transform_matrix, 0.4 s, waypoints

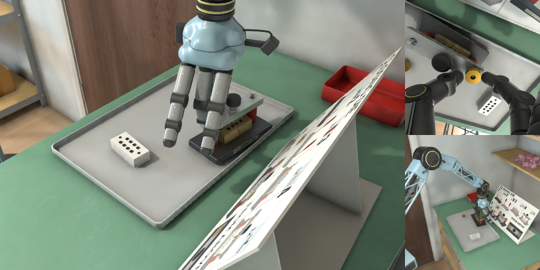R 795 -75 104, -1 -1 -100, -2 -100 1, 29, tips 0 -27 175, 30 122 159, 0 25 178, -30 125 156. Camera 968 -665 538, -24 74 -63, 95 31 0
matrix: 1.000 -0.018 -0.006 0.795 -0.018 -1.000 -0.012 -0.075 -0.006 0.012 -1.000 0.104; gripper: 0.029; thumb: 0.000 -0.027 0.175; index: 0.030 0.122 0.159; middle: 0.000 0.025 0.178; ring: -0.030 0.125 0.156

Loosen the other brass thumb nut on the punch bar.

matrix: 1.000 0.008 -0.008 0.795 0.007 -1.000 -0.006 -0.075 -0.008 0.006 -1.000 0.104; gripper: 0.021; thumb: 0.000 -0.023 0.175; index: 0.030 0.126 0.156; middle: 0.000 0.023 0.178; ring: -0.030 0.126 0.156
